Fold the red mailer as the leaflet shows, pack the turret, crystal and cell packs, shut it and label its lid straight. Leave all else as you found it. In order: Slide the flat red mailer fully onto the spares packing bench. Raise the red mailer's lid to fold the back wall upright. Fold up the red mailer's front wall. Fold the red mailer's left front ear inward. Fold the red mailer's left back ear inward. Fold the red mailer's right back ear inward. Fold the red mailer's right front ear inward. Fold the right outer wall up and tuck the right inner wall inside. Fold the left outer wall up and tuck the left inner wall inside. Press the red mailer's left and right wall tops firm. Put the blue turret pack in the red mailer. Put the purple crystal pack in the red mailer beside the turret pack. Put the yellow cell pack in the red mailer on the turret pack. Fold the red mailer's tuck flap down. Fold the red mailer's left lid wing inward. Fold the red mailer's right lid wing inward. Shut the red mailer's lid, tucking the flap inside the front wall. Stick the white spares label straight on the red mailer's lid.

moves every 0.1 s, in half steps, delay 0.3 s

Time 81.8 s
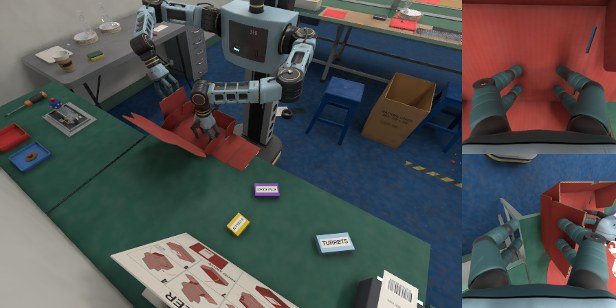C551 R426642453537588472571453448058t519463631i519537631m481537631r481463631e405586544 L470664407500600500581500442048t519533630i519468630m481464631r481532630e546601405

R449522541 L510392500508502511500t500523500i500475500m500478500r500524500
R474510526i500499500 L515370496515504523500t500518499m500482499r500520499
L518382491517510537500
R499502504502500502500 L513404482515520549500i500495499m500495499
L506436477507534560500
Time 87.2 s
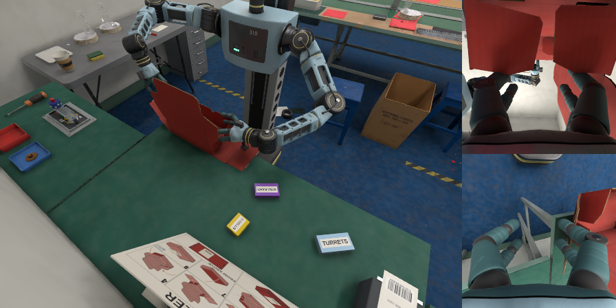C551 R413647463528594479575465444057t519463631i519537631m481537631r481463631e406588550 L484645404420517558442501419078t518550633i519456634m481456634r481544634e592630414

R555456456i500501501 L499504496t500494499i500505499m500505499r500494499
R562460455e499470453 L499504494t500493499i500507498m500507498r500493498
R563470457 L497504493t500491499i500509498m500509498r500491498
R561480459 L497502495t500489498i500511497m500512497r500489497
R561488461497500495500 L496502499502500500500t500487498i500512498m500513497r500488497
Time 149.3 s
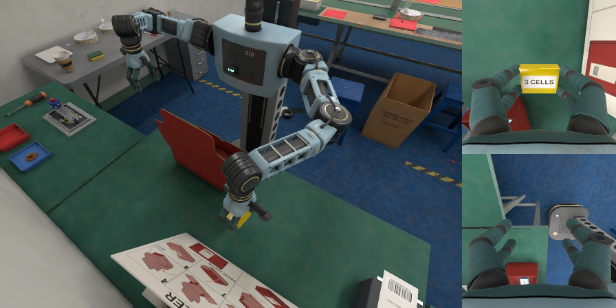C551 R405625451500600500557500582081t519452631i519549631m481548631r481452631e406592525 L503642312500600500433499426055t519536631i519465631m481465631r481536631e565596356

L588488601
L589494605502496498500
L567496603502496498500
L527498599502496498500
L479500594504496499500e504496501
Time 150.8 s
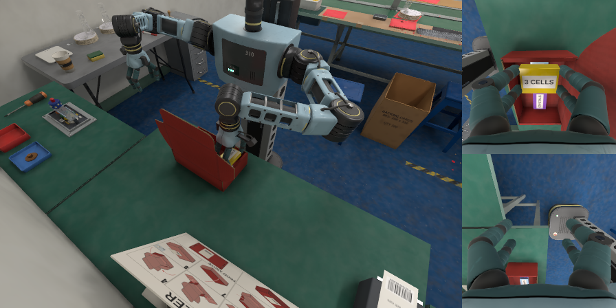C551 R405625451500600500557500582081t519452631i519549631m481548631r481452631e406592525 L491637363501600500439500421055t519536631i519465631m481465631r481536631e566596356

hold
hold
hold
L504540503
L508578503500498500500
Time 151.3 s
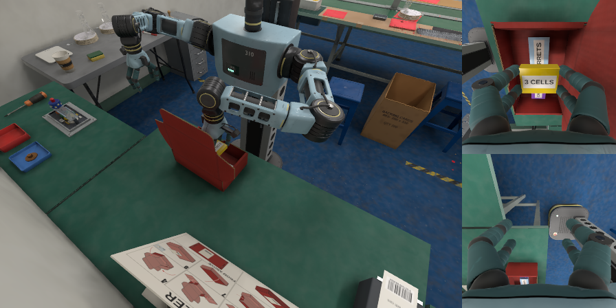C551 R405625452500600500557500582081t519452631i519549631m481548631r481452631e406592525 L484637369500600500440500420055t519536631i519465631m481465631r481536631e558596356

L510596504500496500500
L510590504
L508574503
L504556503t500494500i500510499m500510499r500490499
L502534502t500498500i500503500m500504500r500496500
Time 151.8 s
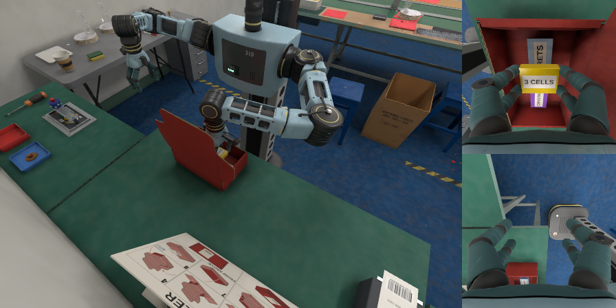C551 R405625451500600500557500582081t519452631i519549631m481548631r481452631e406592525 L485650369500600500441500419055t519536631i519465631m481465631r481536631e560601356

L502516500t500501500i500499500m500499500r500501500
Lt500503500i500497500m500497500r500503500
Lt500505500i500496500m500496500r500505500
Lr500504500
Lt500502500i500497500m500497500r500502500
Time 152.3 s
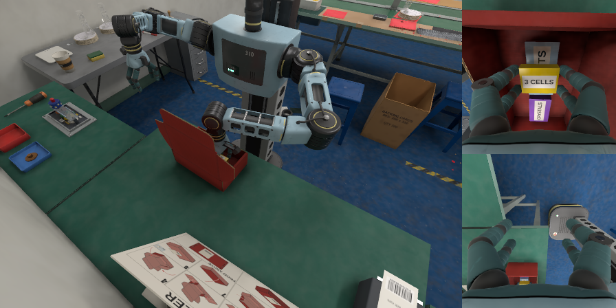C551 R405625452500600500557500582081t519452631i519549631m481548631r481452631e406592525 L485657369500600500441500419060t519538631i519463631m481463631r481538631e560604357

hold
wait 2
L502474500
L502450500
L502428500
L504418501e494458497
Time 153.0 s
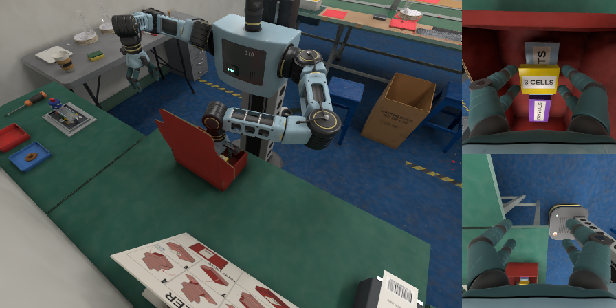C551 R405625452500600500557500582081t519452631i519549631m481548631r481452631e406592525 L485657369500600500441500419066t519541631i519459631m481460631r481541631e560604357

L504410503e496458497
L504410503e492460497
L502432500e496474499
L502462500e498486500
Le500494500
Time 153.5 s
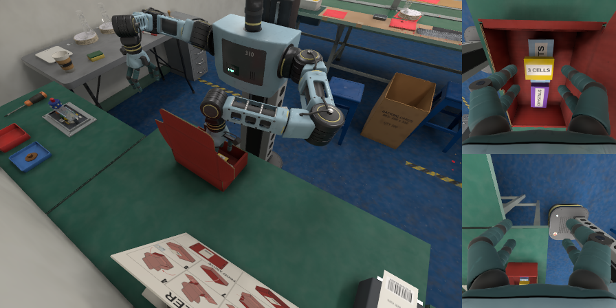C551 R405625452500600500557500582081t519452631i519549631m481548631r481452631e406592525 L485642369500600500441500419066t519541631i519459631m481460631r481541631e560597356

hold
hold
hold
B497503500
B488510498
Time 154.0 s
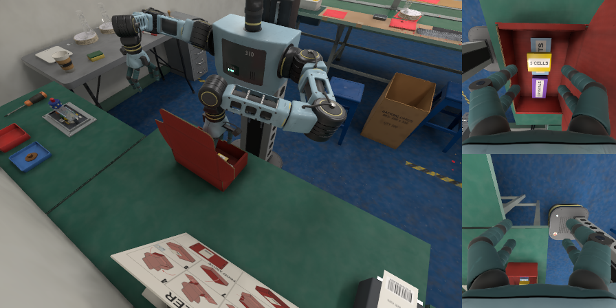C551 R405625452500600500557500582081t519452631i519549631m481548631r481452631e406592525 L485636369500600500441500419066t519541631i519459631m481460631r481541631e559595356

B475520496
B465528495
B461532495
B462531495
B467527496
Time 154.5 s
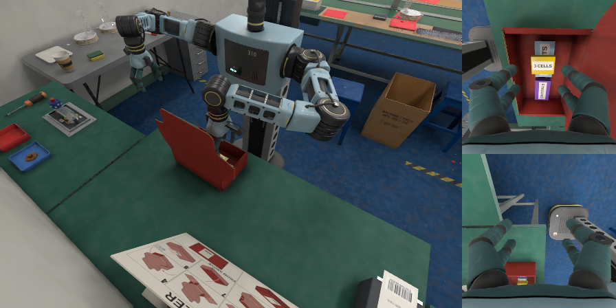C551 R413626455500600500557499582081t519452631i519549631m481548631r481452631e419592529 L492636372501600500441501419066t519541631i519459631m481460631r481541631e570595359

B477519497
B490508499
hold
hold
hold
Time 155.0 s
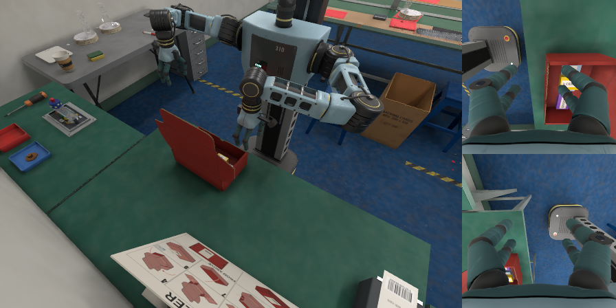C551 R436625463499600500559500581081t519452631i519549631m481548631r481452631e438592536 L514636379500600500439500420066t519541631i519459631m481460631r481541631e587595364

hold
hold
hold
hold
hold
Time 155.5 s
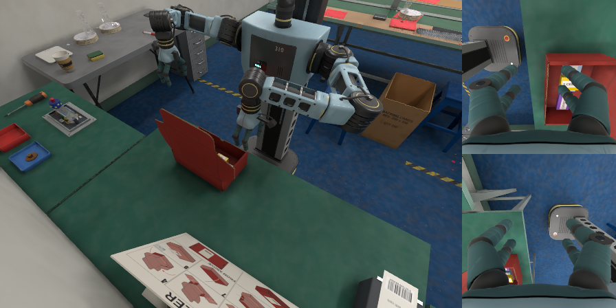C551 R435625463500600500559500581081t519452631i519549631m481548631r481452631e437592536 L513636379500600500440500420066t519541631i519459631m481460631r481541631e587595364

hold
hold
R514484464499466506500t500505500i500495500m500496500r500505500 L514492476499534508500t500496500i500505500m500504500r500495500
R526470425498430514500t500512500i500488500m500488500r500512500 L526484449498568514500t500488500i500512500m500511500r500488500
R535460392497404518500t500512500i500488500r500512500 L536478427495592519500i500512500m500511500
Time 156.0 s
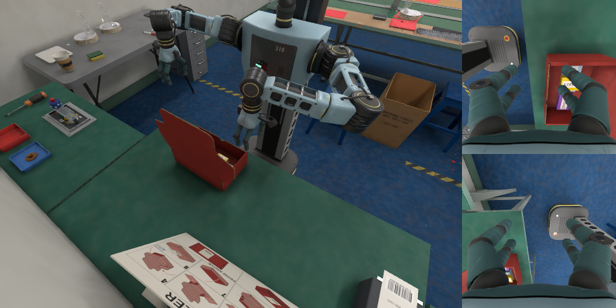C551 R435625463500600500559500581081t519452631i519549631m481548631r481452631e438592536 L513636379500600500440500420066t519541631i519459631m481460631r481541631e587595364

R541456381497394520500t500512500i500488500m500488500r500512500 L539476419495602521500t500488500i500511500m500512500r500488500
R541456379495390519500t500510500i500488500m500488500r500512500e484434396 L539476419494606523500t500497499i500505499m500506499r500494499
R539456381495390519500t500504499i500493499m500493499r500507499e493436400 L539474419494608523500t500496500i500504500m500505500r500496500
R539454381495388519500t500515497i500477495m500477495r500523495 L539474419494608523500t500497499i500505499m500505499r500496499
R539454381495388521500t500504499i500494499m500494499r500506499 L539474419492608523500t500493499i500509498m500509498r500491498
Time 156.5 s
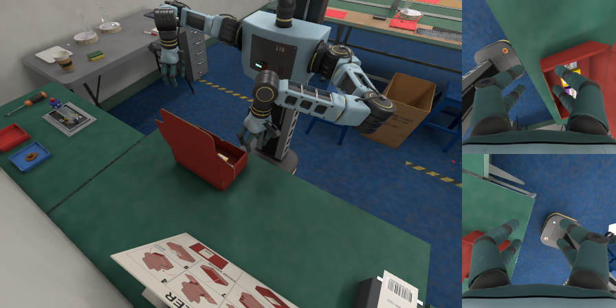C551 R439619446491600497511504599054t519466631i519536631m481536631r481464631e432581519 L517633367490599501409491459041t519528631i519471631m481471632r481529631e599596364

R539454381495388521500t500515496i500479494m500479494r500521494 L537476417492608523500t500498500i500503500m500503500r500497500
R537456380497390522500t500495502i500507502m500508502r500492502 L535476418492608523500t500501501i500498501m500498501r500501501
R537456380502392527500 L526474423490608523500m500496501r500504501
R539456381505392531500e533464394 L511474431488606526500
R539454381508394538500 L484472447483604530500
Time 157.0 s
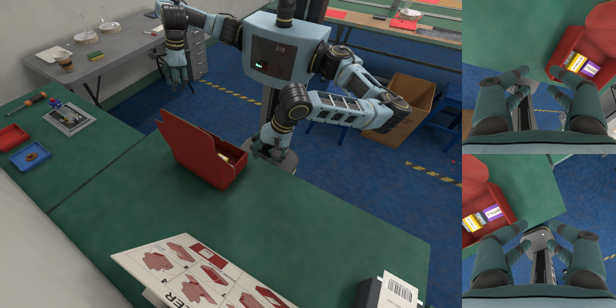C551 R446610421484598485437501578020t519480629i519517628m481517628r481483628e433571499 L524628350478597511409475532029t519523631i519478630m481478630r481522630e607597365

R539454381510394540500t500499500 L458470459478602535500
R537454380510396542500m500501500 L436466470474600538500
R537456380511396544500i500501500 L425466474473598542500
R536456382511396544500 L421466478473598542500
R536456382511396544500 L421466478473598542500
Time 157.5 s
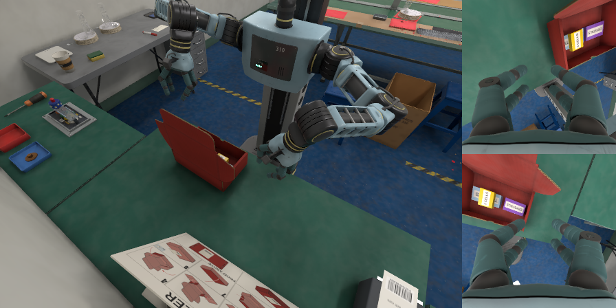C551 R453601396476594477403479515039t519472631i519527631m481528631r481472631e441564477 L522622338470593521460468586035t519525631i519475631m481475631r481525631e599596364

R536454382510396542500 L421466478471598544500
R534456388510400542500 L422468480473592542500
R522468421505428531500 L443476487479566531500
R513482457503458519500 L468486497487538516500
R504490484499482508500
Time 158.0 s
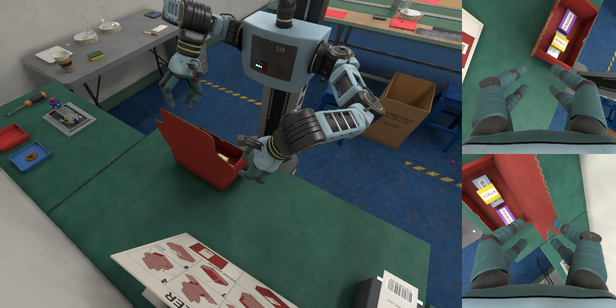C551 R461592369470589464433454442040t519472631i519528631m481528631r481472631e454562460 L505615332460586531539486591035t519525631i519475631m481475631r481526631e580592365

R502494498
hold
hold
hold
hold
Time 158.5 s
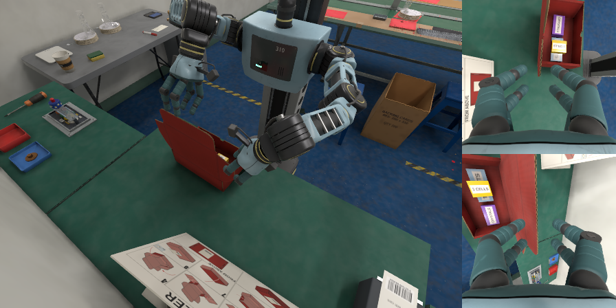C551 R462589363470587460449450430040t519472631i519528631m481528631r481472631e458562456 L501613331459585533555494584035t519525631i519475631m481475631r481526631e573590366

hold
R499500504 L501498506
hold
L499498506
R499498504
R499498504
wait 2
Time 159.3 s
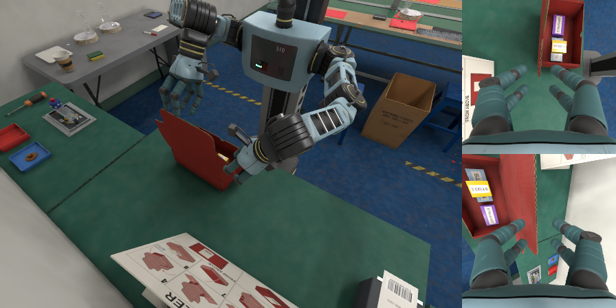C551 R462589363470587460449450430040t519472631i519528631m481528631r481472631e457562457 L500613332459585533554494584035t519525631i519475631m481475631r481526631e573590366

R487518494513502492500t500505500i500495500m500495500r500505500 L483526516498506502500t500497499i500504499m500504499r500496499
R476536484523502483500t500511500i500489500m500489500r500511500 L468550523497510504500t500491498i500512497m500512497r500488497
R476548484527502480500t500511500i500489500m500488500r500512500 L461560526497510504500t500495500i500505500m500505500r500495500
R485548492523500483500t500508498i500488497m500487497r500512497 L468552521t500496501i500504501m500503501r500497501
R496544499518500487500t500503500i500496500m500496500r500503500 L477542521t500497500i500502501m500502501r500499501
R499540504514500490500t500508498i500490497m500490497r500510497 L482536522t500495500i500504501m500504501r500497501
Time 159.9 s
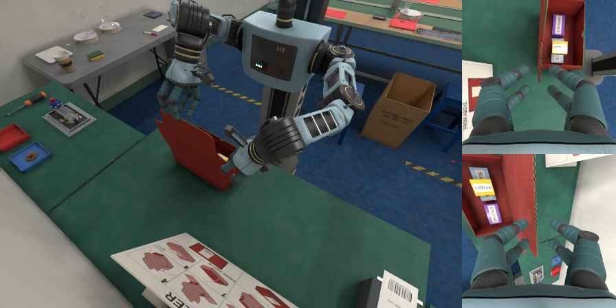C551 R459594361476592469445461426023t519480631i519520631m481521631r481480631e461565452 L496619334459585534558495581021t519519630i519482630m481482630r481518630e572593367

R501528504509500491500t500518492i500476488m500476488r500524488 L489524517t500495500i500505500m500505500r500496500
Rt500528484i500462474m500462474r500538474 L495514509t500496500i500505500m500505500r500496500
Rt500525485i500466474m500465474r500535474 Lt500495500i500506500m500505500r500495500
Rt500522487i500468476m500467475r500532476 Lt500495500i500505500m500505500
Rr500531477 Lt500495500i500505500m500505500r500496500
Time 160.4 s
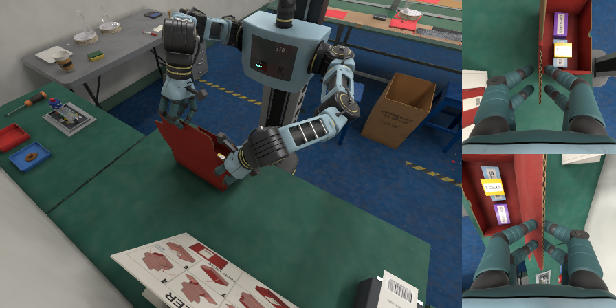C551 R459601361484596478442473423000t519493627i519506627m481507627r481494626e464569447 L493626337459585534559496581011t519513631i519486631m481486631r481515631e572597367

Lt500495500i500505500m500505500r500495500
Lt500495500i500505500m500505500r500495500
R499502504497500504500 Lt500501500i500502500m500505500r500495500
R501502506486500512500 L501500504498500502500i500500499m500500499r500495500
R504504511470500522500 Lt500490496i500514494m500513494r500489495
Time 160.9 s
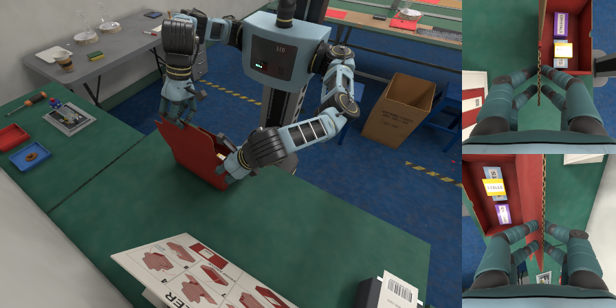C551 R459601361484596478442473423000t519493627i519506627m481507627r481494626e465569447 L493626337459585534559496581000t519508632i519492632m481492631r481509631e572597367

R509506518457500530500 L501500504498500502500t500478488i500530481m500529481r500472482
R514508524450500537500e430476574 L501498506498500502500t500470480i500542466m500541466r500461467
R516510527446500538500 L503498507498500502500t500471479i500542463m500541464r500460465
R518514529445500540500t500520488i500467474m500466473r500530478 L503498505496500501500t500472480i500542463r500461466
R519518531445498540500 L503498505
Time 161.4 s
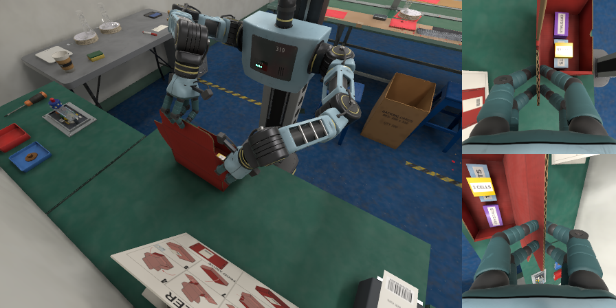C551 R460601362469587461448450430000t519494627i519507627m481507628r481494626e454567456 L493626337458585533559497581000t519506630i519493631m481494631r481506630e574598366

R519522531445498540500t500519489i500466472m500465471 L503498505498500502500
R520526529446498538500
R516530527448498536500
R514534524450498535500
R513538522452498533500
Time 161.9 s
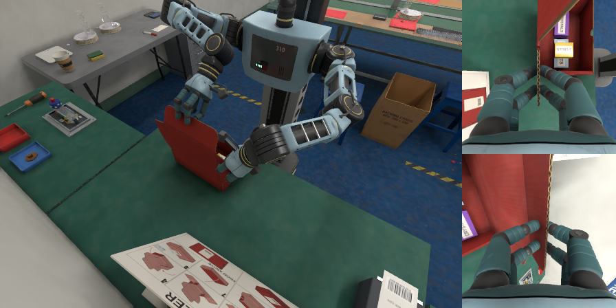C551 R463603367449555434468416456000t519494627i519508628m481508628r481495626e448563466 L493626338457585531559500581000t519505630i519493631m481494631r481506630e576599366

R511540518459500530500
R508542513463500527500
R505540509470500522500
R503538507475498518500e519520467
R501536504482498513500i500467474m500467473r500531477e527504468
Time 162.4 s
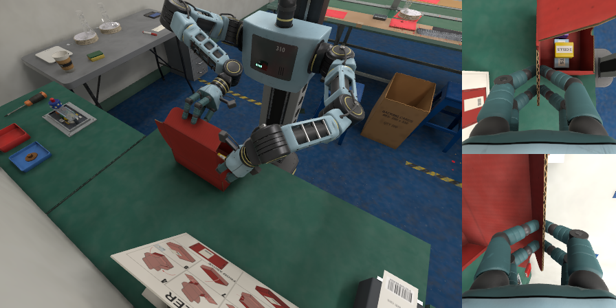C551 R466608371441519422489402485000t519494627i519507627m481507627r481494627e448567463 L493626338457585531559500581000t519505630i519493631m481494631r481506630e576599366

R500530502486500510500e535490471
R500520500491500507500i500468476m500468474r500532476e528490478
Re516494488
hold
R500504502t500521487i500469476m500469475r500533474
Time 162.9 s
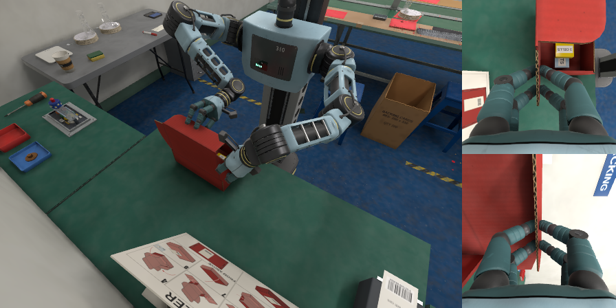C551 R466614371440502420499400498000t519493628i519505626m481505626r481493628e453568457 L493626338457585532559500581000t519505630i519493631m481494631r481506630e576599366

hold
hold
R499482504523500483500t500511494i500483490m500482489r500519489
R497460508543502470500t500499500i500499500m500499500r500499500
R491436521555500458500t500498500i500502500m500502500r500498500
R480426537558500454500t500496500i500504500m500504500r500497500
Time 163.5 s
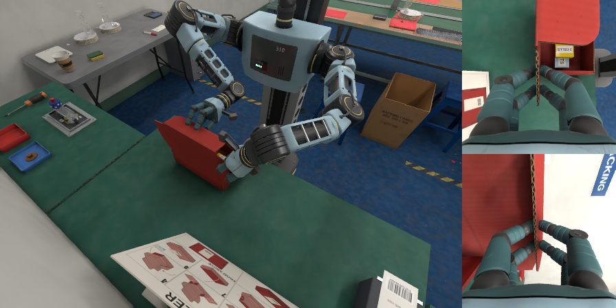C551 R466615371440502420499400499000t519493628i519505626m481505626r481493628e454567457 L493626338457585532559500581000t519505630i519493631m481494631r481506630e576599366

R461426555556496450500t500489501i500512502m500512501r500489501
R443434566553492445500t500485502i500517503m500517503r500485502
R424446569546486436500t500488502i500514503m500514503
R409460567544484428500i500509502
R400472559541482421500 Lt500473481i500542462r500462467
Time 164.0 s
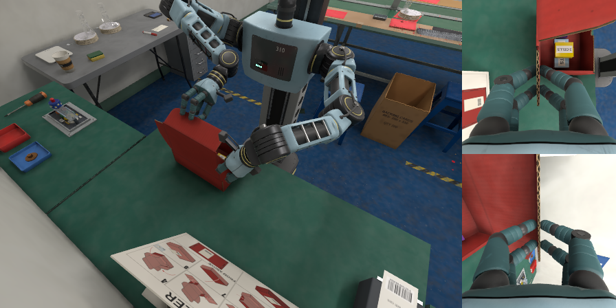C551 R461604377446547430472412463012t519485629i519513628m481513628r481486629e446557477 L493626338457585532559500581000t519505630i519493631m481494631r481506630e576599366

R397488551539482419500t500499501i500502501m500502501r500498501
R402516529535482416500
R408544508531482416500i500501501
R413570488531482416500
R422580480528484421500
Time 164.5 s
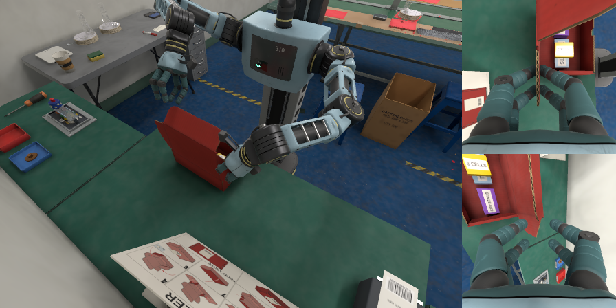C551 R443599389487584447441451436033t519475631i519524630m481524630r481475631e435567492 L493626338457585531559500581000t519505630i519493631m481494631r481506630e576599366

R448562482519488444500
R473536490507494469500
hold
hold
hold
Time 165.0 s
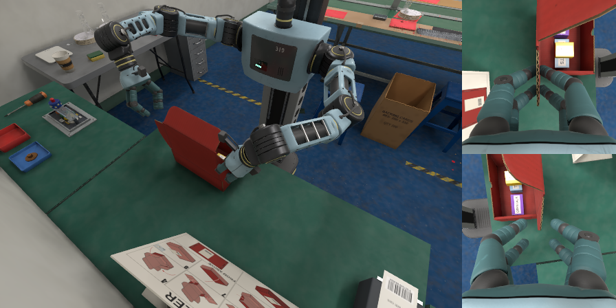C551 R429612387540585466436499424034t519475631i519525631m481525631r481474631e436579476 L493626337457585531559500581000t519505630i519493631m481494631r481506630e576599365

hold
hold
hold
hold
R504498503
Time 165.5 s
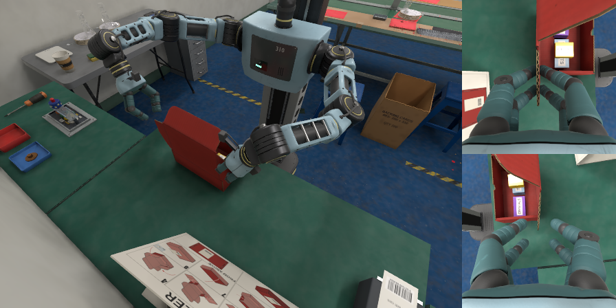C551 R428613387541585466435500424034t519475631i519525631m481525631r481474631e436579476 L493626338457585531559500581000t519505630i519493631m481494631r481506630e576599366

hold
R504498503
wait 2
R514526488502496498500t500503499i500496499m500497499r500504499
R524550473504492499500t500508498i500487497m500488497r500513497
R529560470504492499500t500505500i500495500m500496500r500505500
R526552476t500503501i500496501m500497501r500504501
R525544484500498500500t500502501i500498501m500499501r500502501
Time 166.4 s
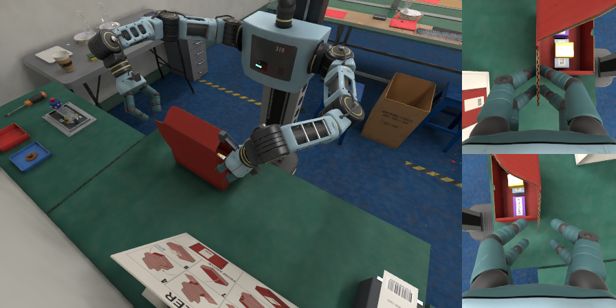C551 R429615386541585466436501423031t519476631i519524631m481524631r481476631e436580474 L493626338457585531559500581000t519505630i519493631m481494631r481506630e576599366

R522536489t500504501i500496501m500497501r500504501
R517526495t500505500i500495500m500496500r500505500
Rt500505500i500495500m500496500r500505500
Rt500506500i500495500m500496500r500505500
Rt500505500i500495500m500496500r500505500
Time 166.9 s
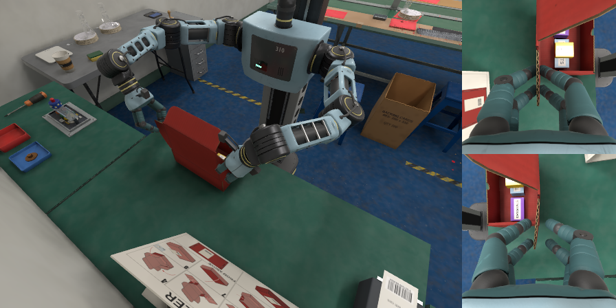C551 R434625381543585469439502421015t519484631i519515631m481517631r481485631e437584470 L493626338457585531559500581000t519505630i519493631m481494631r481506630e576599365

Rt500505500i500495500m500496500r500501500
Rt500506500i500495500m500496500
Rt500506500i500495500m500496500
Rt500500499i500499500m500496501 Lt500473482i500542461r500462468
Rm500496500
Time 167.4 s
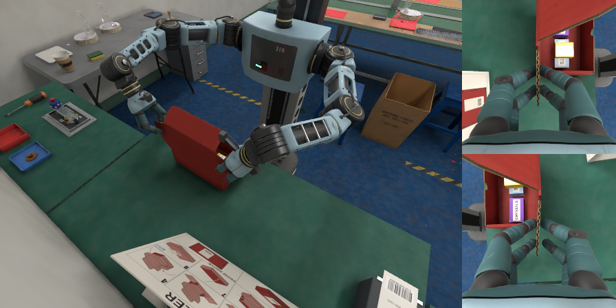C551 R435626381543585469439502421002t519491631i519509631m481512631r481489631e437585471 L493626338457585531559500581000t519505630i519493631m481494631r481506630e576599366

Rm500495500
Rt500510496i500486494m500489495r500512495
Rt500522489i500470482m500474483r500529483
Rt500530481i500460467m500464469r500540469
R502498502500502500500t500530480i500459464m500463467r500540468 L504498503500496500500
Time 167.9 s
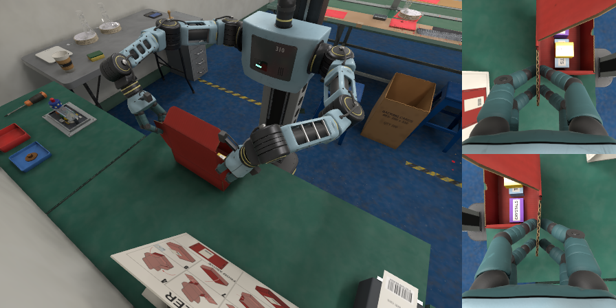C551 R435626381543585469439502421001t519491631i519508632m481506631r481488631e437585471 L493626338457585532559500581000t519505630i519493631m481494631r481506630e576599366

R505498507500518500500e492488523 L507498507500480500500
R510498512500538500500 L512498514502460498500
R517498519500558502500r500538469 L517498523502440498500
R523498522500572502500 L516498529502428498500
R527498522500582500500 L513498534500416498500e578502496
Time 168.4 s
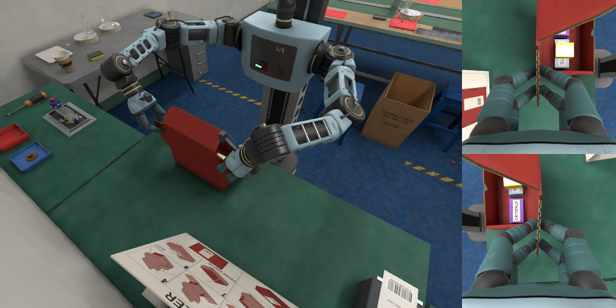C551 R435626381541585467435502424000t519494630i519506631m481504630r481492630e436583474 L493626338456585529554500584000t519505630i519494631m481494631r481506630e580600365

R531498519500588500500 L509498536500410500500e563494498
R534498515500592500500 L504498539500406500500e545490499
R537498512500594500500e515442519 L500498538502404500500e520490499
R538498506500596500500 L494498538502404500500
R536498500500596500500 L486498536500404502500
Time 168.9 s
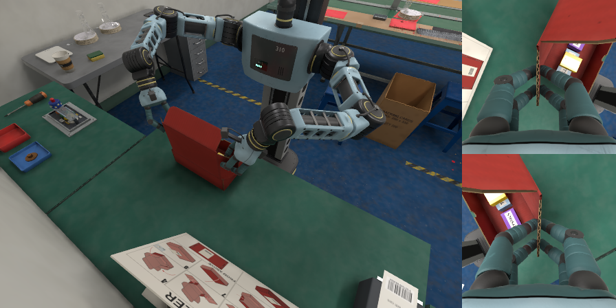C551 R439626384518586452406501467000t519494630i519506631m481504630r481492630e433576488 L495626343448586502504499600000t519506630i519494631m481494631r481506630e594601364

R535498495498594500500 L483498534500404502500
R532498491498590500500 L479498531500408502500
R528498488498582502500 L476498525500416502500
R526498488498574502500 L477498521498426502500
R524500492493558503500e545470446 L485500520495442505500i500542461m500541464r500463470
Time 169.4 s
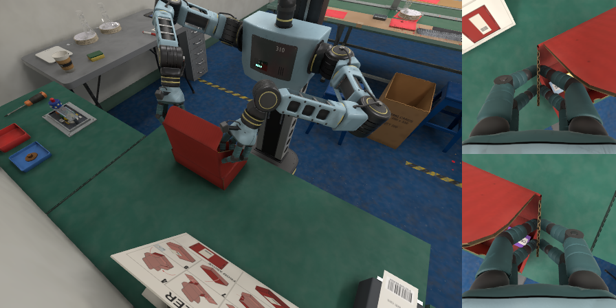C551 R445626384484586452405500531000t519494630i519506631m481504630r481492630e439564483 L494626349459586470441500581000t519506630i519494631m481494631r481506630e589598364

R522502499487540506500 L492504523489458508500
R522510514477524515500 L506510527479476517500
R526516526466512523500e497498506 L515516535468488523500
R529526537457504530500e484514510 L524526540459496532500
R530534539450500533500e473536502 L528534543452500535500
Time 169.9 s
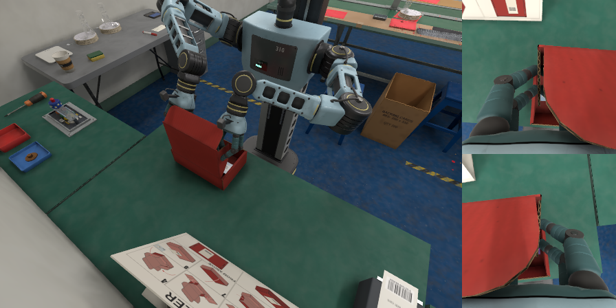C551 R449626382462583460427500568000t519494630i519506631m481504630r481492630e447557474 L491626352473583451412500548000t519506630i519494631m481494631r481506630e579597365

R531538537448498534500e480544483 L526540540450502537500
R529542533448498534500 L522544540450502537500e518528501
R524540526453498531500 L517542537456502534500e492464499
R521534521460498526500 L514538528463504527500e459396506
R509522518475492520500 L516526513474508514500e467378507
